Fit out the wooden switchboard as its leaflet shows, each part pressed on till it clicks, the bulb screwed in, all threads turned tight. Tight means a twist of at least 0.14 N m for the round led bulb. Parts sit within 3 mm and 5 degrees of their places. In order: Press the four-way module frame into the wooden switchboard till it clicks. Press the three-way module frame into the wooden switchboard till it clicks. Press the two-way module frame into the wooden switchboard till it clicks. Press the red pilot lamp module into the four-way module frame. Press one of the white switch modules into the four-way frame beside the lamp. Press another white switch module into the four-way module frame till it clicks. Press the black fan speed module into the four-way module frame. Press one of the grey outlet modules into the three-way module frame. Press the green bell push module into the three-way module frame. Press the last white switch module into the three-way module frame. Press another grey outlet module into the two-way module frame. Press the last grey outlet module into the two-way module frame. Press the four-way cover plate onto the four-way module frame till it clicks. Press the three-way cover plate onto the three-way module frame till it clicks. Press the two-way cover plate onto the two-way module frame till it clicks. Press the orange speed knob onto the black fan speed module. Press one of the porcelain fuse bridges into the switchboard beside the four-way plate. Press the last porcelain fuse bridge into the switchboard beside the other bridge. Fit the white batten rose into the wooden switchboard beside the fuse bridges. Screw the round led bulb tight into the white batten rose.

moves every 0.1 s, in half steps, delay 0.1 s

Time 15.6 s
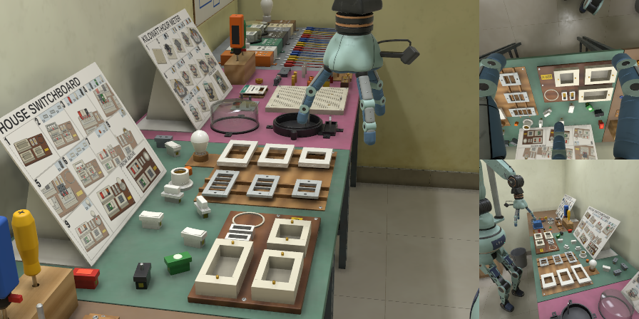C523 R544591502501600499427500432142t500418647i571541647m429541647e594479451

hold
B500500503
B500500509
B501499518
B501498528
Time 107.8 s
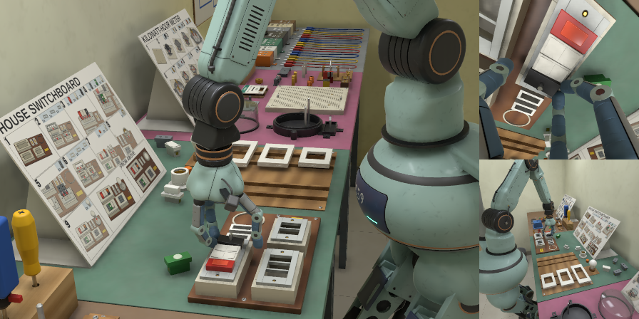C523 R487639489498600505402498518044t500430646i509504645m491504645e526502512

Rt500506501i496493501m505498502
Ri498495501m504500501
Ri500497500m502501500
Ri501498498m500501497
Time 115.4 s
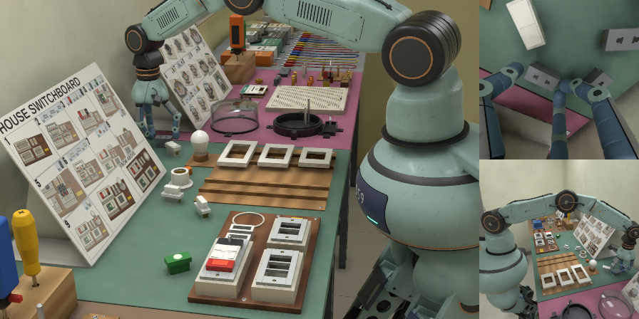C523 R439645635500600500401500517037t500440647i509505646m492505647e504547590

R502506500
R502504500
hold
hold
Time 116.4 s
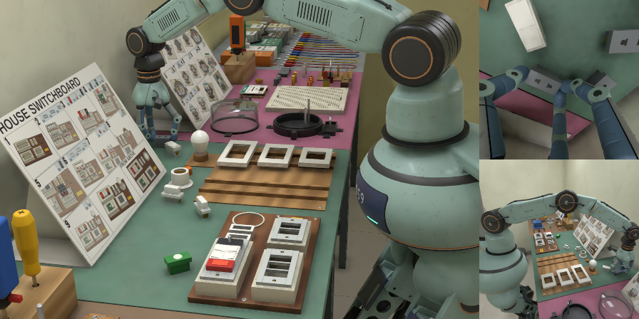C523 R439647635500600500401500517032t500448647i509506647m492506647e504547590

Rt500511500i500498500
Rt500512499i500497499m498496499
Ri500495499m499494498
Rt500511498i500492499m499492498
hold
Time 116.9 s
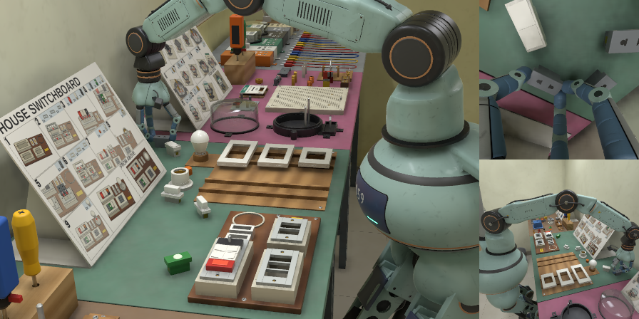C523 R439646635500600500401500517031t500452647i508507647m491507647e504547590

hold
R502474498
R503444493
R509420474
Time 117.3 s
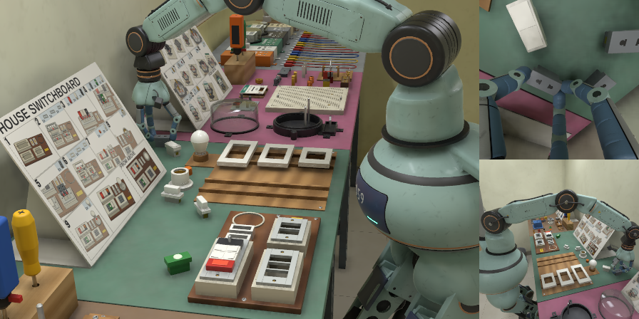C523 R439645635500600500401500517031t500451647i508506647m490506647e505546590

R521416449
R531434419
R539466397
R541486386
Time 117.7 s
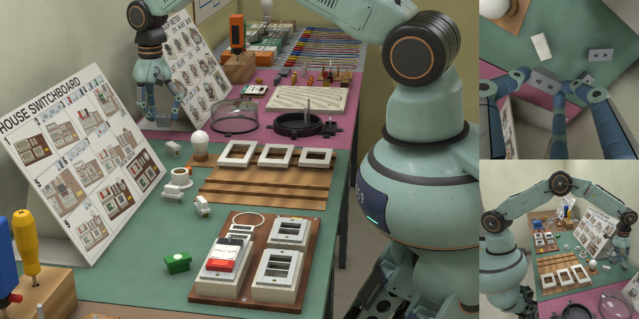C523 R444628624500600501401499517031t500451647i508506647m490506647e509526582

R545496382
R545500383
R545500383
R543500386498502500500
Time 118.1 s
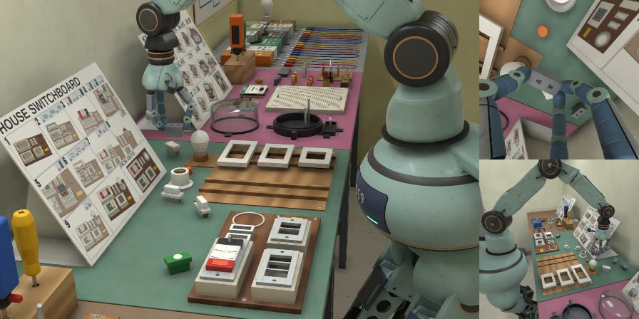C523 R453627599500600501401499517031t500451647i508506647m490506647e515510567

R543500386
R543500384
R543500386
R543500386
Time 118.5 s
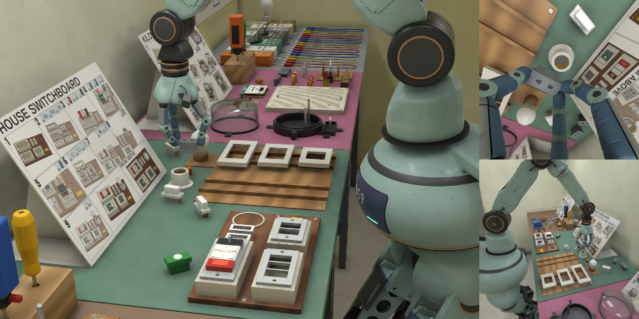C523 R464627574499600501402499518031t500451647i508506647m490506647e521500555

R543500384
R543500384
R545500383
R543500384498502498500
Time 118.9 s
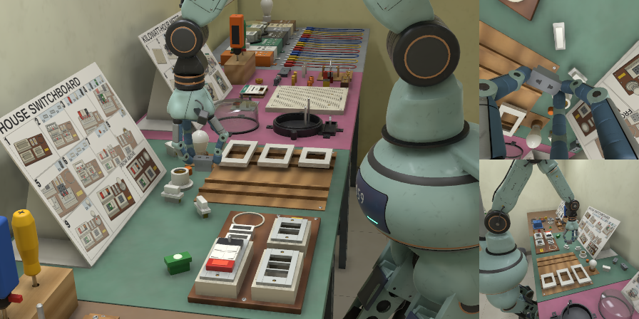C523 R474627549499600501402499518031t500451647i508506647m490506647e527495543

R543500384
R543500384
R545500382498500500500
R543500382
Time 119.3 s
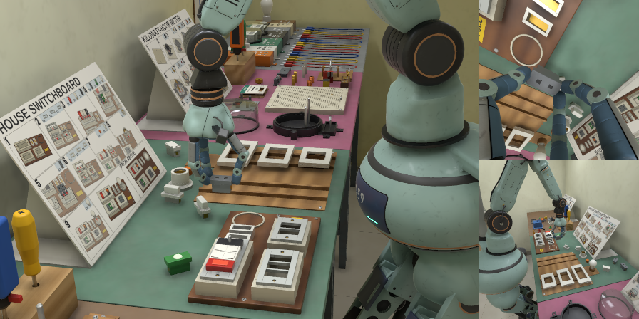C523 R484627524500600502402499518031t500451647i508506647m490506647e532492532

R543500384
R543502386
R544502382
R543500382
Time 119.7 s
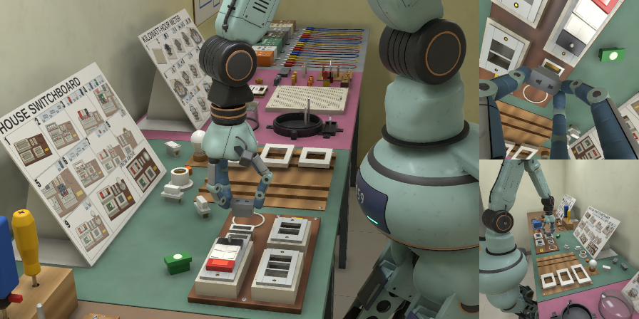C523 R494627498499600502402499519031t500451647i508506647m490506647e536491522

R541502384496502499500
R536506401
R529512419
R518522448
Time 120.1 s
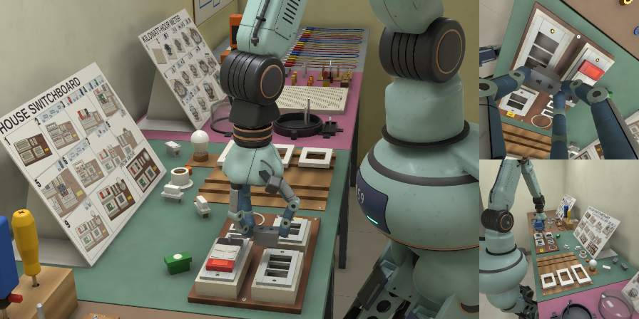C523 R503627475499600501402499519031t500451647i508506647m490506647e539493511

R507526474
R500518492
R500506498
hold
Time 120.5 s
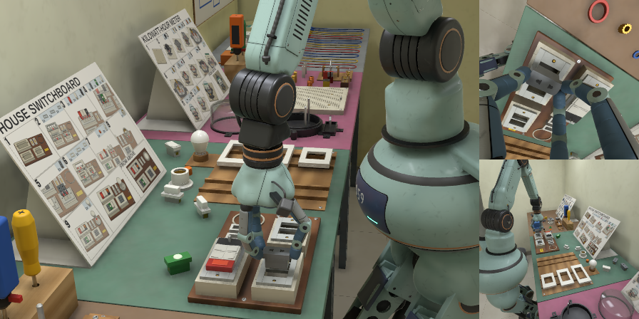C523 R506632467499600501402499519031t500451647i508506647m490506647e537497505

hold
R498504500498498502500
R498510500497496505500
R500514502
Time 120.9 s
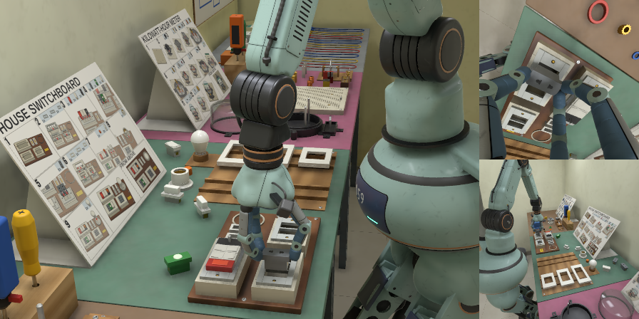C523 R506632467498600499402498518031t500451647i508506647m490506647e537497505

R500514502
R500512500
R500508500500500502500
R500506500
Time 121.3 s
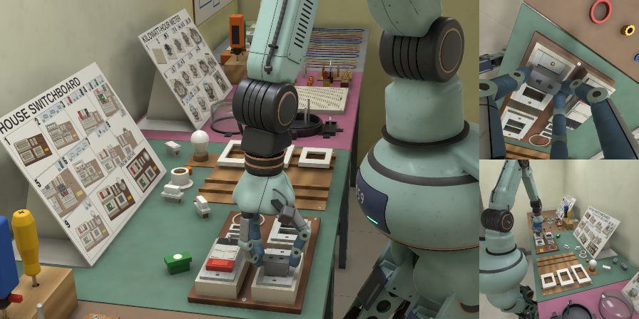C523 R506635468497600499402497518031t500451647i508506647m490506647e536498504

R500508500
R500512500
R500514500
R498510500
